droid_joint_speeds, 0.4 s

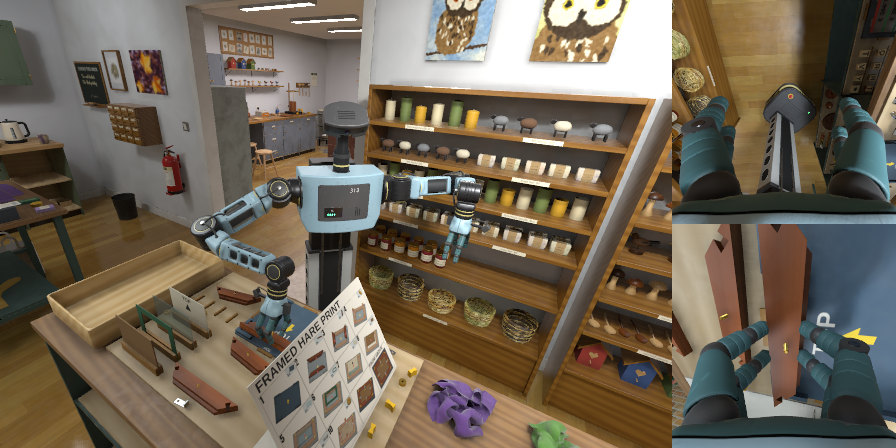R joints 39 66 -57 122 -128 88 97, 415 -293 57, 16 -16 -97, -69 69 -23, 28, tips 19 -22 130, 19 22 131, -19 22 131, -19 -22 131. L joints 96 99 -82 132 -81 101 -14, 318 369 239, 0 0 -100, 67 -74 0, 112, tips 19 66 131, 19 -66 131, -19 -66 131, -19 66 131. Torso joints 748. Base. Camera 1172 -297 787, -88 22 -42, 23 97 4

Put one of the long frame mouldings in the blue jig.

[0.05, -0.03, 0.12, -0.27, 0.48, 0.02, -0.28, 0.88, 0.000, 0.000, 0.000, 0.000, 0.000, 0.000, 0.000, 0.000, 0.000, 0.000, 0.000, 0.000, 0.00, 0.00, 0.00, 0.00, 0.00, 0.00, 0.00, 0.00, 0.000, 0.000, 0.000, 0.000, 0.000, 0.000, 0.000, 0.000, 0.000, 0.000, 0.000, 0.000, 0.000, 0.000, 0.000, 0.000]
